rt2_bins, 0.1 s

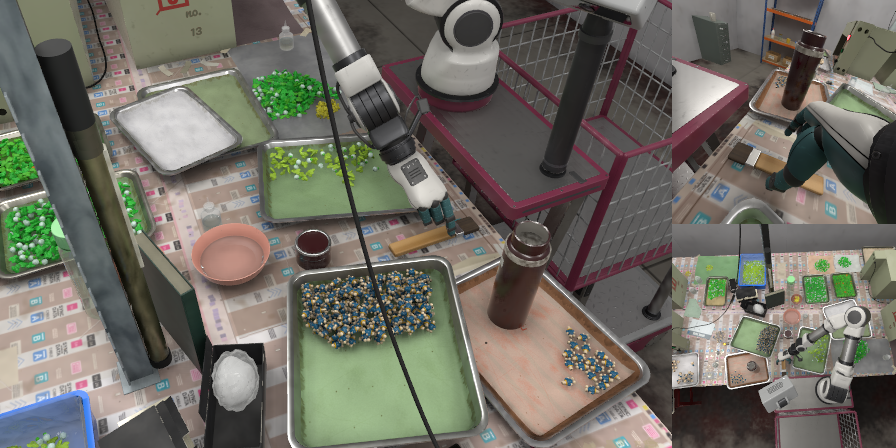R 472 178 65, -33 0 -94, -1 100 1, 48, tips 15 5 125, 15 92 126, 6 44 74, -10 40 67. Camera 985 873 887, -29 -64 -71, -91 40 0

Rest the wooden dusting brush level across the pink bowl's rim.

0 128 127 122 128 128 128 161 128 130 129 128 124 129 128 128 128 128 128 128
